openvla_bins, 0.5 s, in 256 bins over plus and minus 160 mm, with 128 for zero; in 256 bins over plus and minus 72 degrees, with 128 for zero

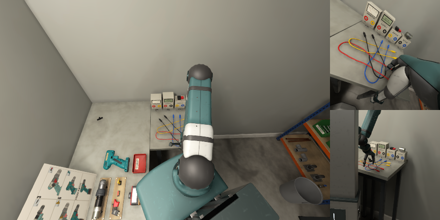R 111 227 945, -9 64 76, 23 -73 64, 55, tips 15 -1 125, 16 94 125, 6 44 75. Base. Camera 950, 0 -60 -80

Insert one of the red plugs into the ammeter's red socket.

134 122 135 106 140 184 63 129 143 114 129 111 114 128 128 128 128 128 128
